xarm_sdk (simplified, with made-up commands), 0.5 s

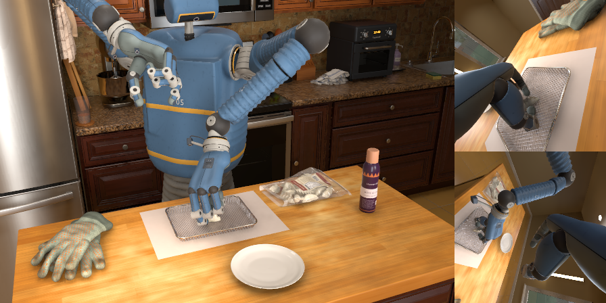R 665 244 418, 62 36 -70, -50 86 0, 43, tips 26 27 198, 27 122 200, 11 70 120, -19 64 106. L 601 374 7, 2 18 -98, -100 -8 -3, 22, tips 30 -41 177, 31 -108 178, 11 -70 119, -18 -64 106. Camera 1770 990 788, -84 -39 -38, -42 91 -2
right.set_servo_cartesian([665.1, 244.3, 418.4, 179.6, 45.9, -150.1])
right.set_gripper_position(238)
right.move_thumb(25.8, 27.3, 197.7)
right.move_index(26.5, 122.1, 199.8)
right.move_middle(10.6, 70.2, 119.9)
right.move_ring(-18.8, 64.5, 106.4)
left.set_servo_cartesian([601.1, 374.1, 7.4, -178.1, 10.1, -84.8])
left.set_gripper_position(122)
left.move_thumb(29.5, -41.2, 176.5)
left.move_index(30.6, -108.5, 178.4)
left.move_middle(10.6, -69.8, 118.7)
left.move_ring(-18.4, -64.2, 105.6)

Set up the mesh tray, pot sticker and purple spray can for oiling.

right.set_servo_cartesian([665.1, 244.4, 418.3, 179.6, 45.9, -150.1])
right.set_gripper_position(240)
right.move_thumb(26.0, 26.9, 197.7)
right.move_index(26.4, 121.7, 199.8)
right.move_middle(10.2, 69.8, 119.8)
right.move_ring(-18.8, 64.5, 106.6)
left.set_servo_cartesian([595.2, 373.2, 49.5, -178.0, 10.1, -84.8])
left.set_gripper_position(121)
left.move_thumb(29.7, -41.4, 176.5)
left.move_index(30.6, -108.3, 178.5)
left.move_middle(10.2, -70.0, 119.3)
left.move_ring(-18.4, -64.3, 106.3)
